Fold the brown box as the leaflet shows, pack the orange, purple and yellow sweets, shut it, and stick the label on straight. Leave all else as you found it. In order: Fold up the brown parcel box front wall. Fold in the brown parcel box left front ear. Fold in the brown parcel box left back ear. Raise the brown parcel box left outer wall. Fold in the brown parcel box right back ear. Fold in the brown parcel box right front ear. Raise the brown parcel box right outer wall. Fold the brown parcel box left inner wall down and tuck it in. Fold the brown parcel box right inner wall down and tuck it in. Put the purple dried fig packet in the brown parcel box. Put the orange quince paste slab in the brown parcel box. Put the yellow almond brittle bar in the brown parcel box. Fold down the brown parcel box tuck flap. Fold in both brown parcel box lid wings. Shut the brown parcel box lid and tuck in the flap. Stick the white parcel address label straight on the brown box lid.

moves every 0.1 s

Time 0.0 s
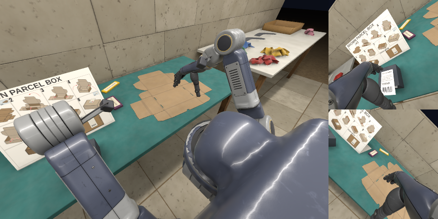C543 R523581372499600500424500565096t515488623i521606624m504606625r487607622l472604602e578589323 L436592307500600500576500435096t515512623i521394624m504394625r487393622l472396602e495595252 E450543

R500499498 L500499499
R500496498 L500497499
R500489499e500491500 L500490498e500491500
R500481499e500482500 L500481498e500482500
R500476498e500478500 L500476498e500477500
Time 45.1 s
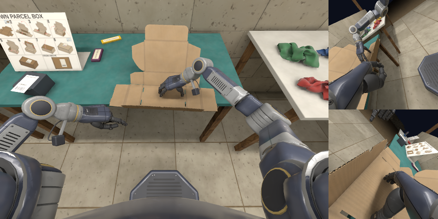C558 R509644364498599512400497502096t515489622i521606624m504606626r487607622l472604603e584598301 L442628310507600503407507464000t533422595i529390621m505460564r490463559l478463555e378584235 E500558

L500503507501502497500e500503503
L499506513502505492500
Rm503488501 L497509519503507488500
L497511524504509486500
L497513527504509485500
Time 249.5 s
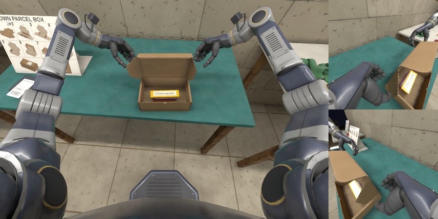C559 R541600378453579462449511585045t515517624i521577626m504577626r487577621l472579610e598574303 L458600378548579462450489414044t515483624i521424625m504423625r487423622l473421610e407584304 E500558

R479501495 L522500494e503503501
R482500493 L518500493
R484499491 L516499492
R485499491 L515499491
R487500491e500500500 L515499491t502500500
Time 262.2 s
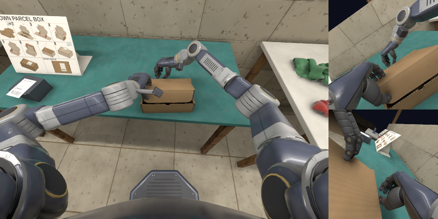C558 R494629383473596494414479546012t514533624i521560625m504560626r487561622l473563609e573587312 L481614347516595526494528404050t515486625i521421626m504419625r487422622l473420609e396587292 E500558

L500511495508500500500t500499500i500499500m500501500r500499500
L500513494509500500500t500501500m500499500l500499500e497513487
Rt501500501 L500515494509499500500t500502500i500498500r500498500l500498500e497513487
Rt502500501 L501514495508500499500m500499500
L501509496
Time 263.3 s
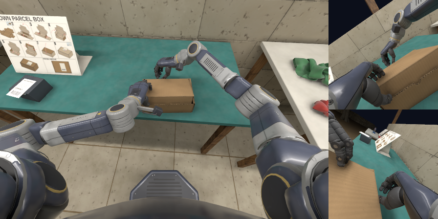C558 R494630383473596494414479546012t515534624i521560625m504560626r487561622l473563609e572587311 L481620344517590541495542409056t515488625i521417626m504416625r487419622l473418609e394594285 E500558

L500501497493501501500t500503500i500497500m500497500r500496500
L500501497493501501500t500504500i500496500m500496500r500493500l500496500
L500501497493501501500t500504500i500497500m500497500r500492500l500497500
Rt501498501 L500502497493501500500t500501500i500501500m500501500r500496500l500499500
L500507497492500500500t500499500r500502500l500499500
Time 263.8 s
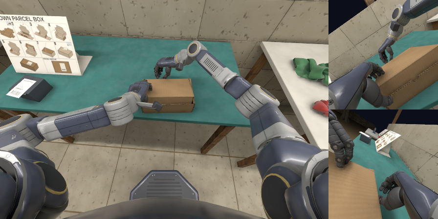C558 R494630383473596494414479546012t515534624i521560625m504560626r487561622l473563609e573587311 L481620342516594530493531405068t515493625i521412626m504409625r487410622l473412609e394591287 E500558

L500511498492500501500t500497500i500499500m500500501l499501500
L500513499492501501500t500492500i500503500m500503500r500505500
L500513500492501501500t500491500i500503500m500503500e501496505
L500510500494500501500t500491500i500505500m500504500e501496505
Rt500498501 L501507499496500500500t500492499i500506500m500506500
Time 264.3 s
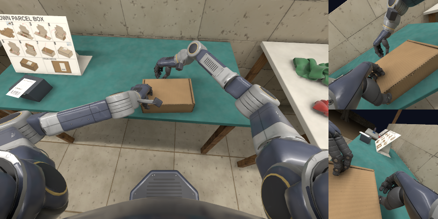C558 R494629383474596494414479546012t515533624i521560625m504560626r487561622l473563609e573587311 L481626342515598516492518402056t515484625i521416626m504411625r487415622l472413609e395590289 E500558

Lt500506500i500499500m500506501
L500504498498500500500i500498500m500507501
Lm500508501
Rt501499500 Lm500509501
Lm499510501
hold
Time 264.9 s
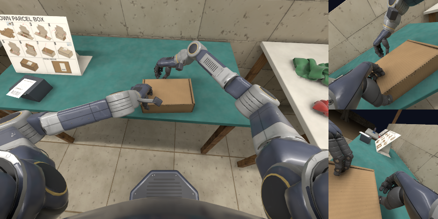C558 R494630383474596494414479546013t515533625i521560625m504560626r487561622l473563609e572587312 L481626342515598516492517402061t515490625i521416626m504412625r487415622l472413609e395590289 E500558

R501497500t501499499 L501503497t500497500i500504500m499507500r500504500l500505500
R503487504 L501493495t500489500i500511500m500513500r500512500l500513500
R506475508 L500480493i500512500m500512500r500512500
R513468507t499501500 L495468493499502500500t500491500i500505500m500507500r500505500l500505500e494483504
R523466503501501499500 L489465491500504500500t500497500i500503500m500505500r500503500l500502500e486478497
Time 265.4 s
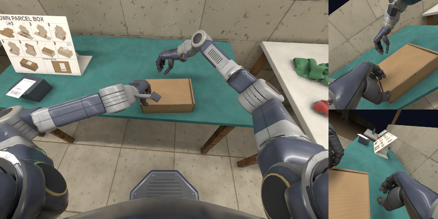C559 R498619386474596494414479546013t515533624i521560625m504560626r487561622l473563609e573583313 L480616339515598514490515402039t515479625i521426626m504424626r487426622l472424609e394586290 E500558

R536469495501503499500 L476469490501508501500t500499499i500503499m500502499
R544475487501504499500e538495485 L465475489501513501500t500492498i500507499m500504499
R548478484501504499500e539497481 L458479489500515501500t500499500i500501500m500502500
R547479483501504499500e536498479 L456482490500515501500
R545482479501504499500e534500476 L455484490501516501500
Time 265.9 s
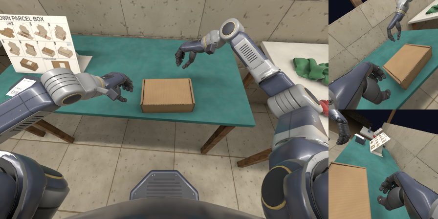C558 R522606380475597499417479552012t515533624i521560625m504560626r487561622l473563609e593580305 L459604334516598511466516407033t515477624i521429625m504428625r487427622l472426609e377574267 E500558

R542485473501504499500e534502472 L455484490501516500500e488490441
R540488467500504499500e533504467 L455483490501516500500
R537490463500504499500e531504464 L456484490501516501500
R536491461500504499500 L456484490501516501500
R536491460499505499500 L458484489500516501500
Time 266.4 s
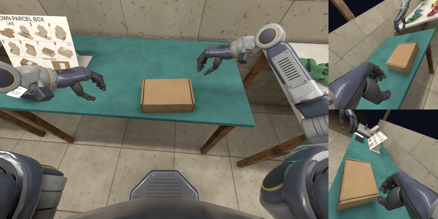C558 R543600361477597503422480559012t515533624i521560625m504560626r487561622l473563609e610582286 L435595329518598509441518422034t515478625i521429625m504428625r487427622l472426609e373572241 E500558

R536491460499505499500 L464487490500514501500
R535491460500504499500e518503458 L472490493500511501500
R535491460500504499500 L485495496500507500500
R536491460499504499500
R536490460499504499500 L501500499
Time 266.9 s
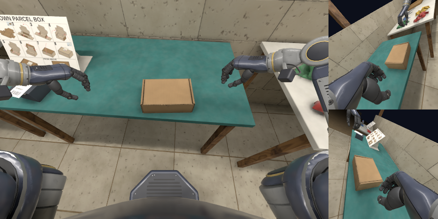C558 R563595340480598505427481566012t515533624i521560625m504560626r487561622l473563609e619586262 L425592327519598507430518431034t515478625i521429625m504428625r487427622l472426609e374575239 E500558

R535490461500504499500e506501458
R530492467500504499500
R523494474499503499500
R512496486
R504499496
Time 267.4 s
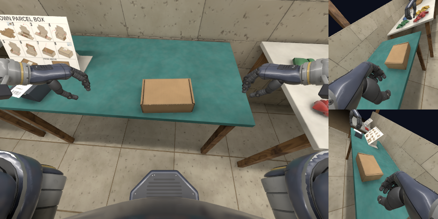C558 R575591327481598506430482570012t515533624i521560625m504560626r487561622l473563609e621587245 L425591327519598506430518431034t515478625i521429625m504428625r487427622l472426609e374575239 E500558

hold
hold
hold
B498503500
B495509499
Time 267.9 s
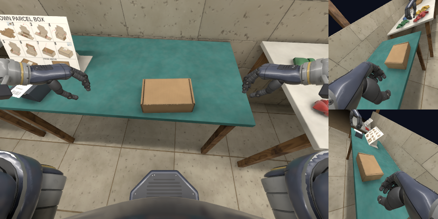C558 R575592327481598505430483569012t515533624i521560625m504560626r487561622l473563609e621586245 L425591327519598506430518431034t515478625i521429625m504428625r487427622l472426609e374575239 E500558

B492515499
R497498497501500499500 B488521498
B484527498
B481533497
B479538497
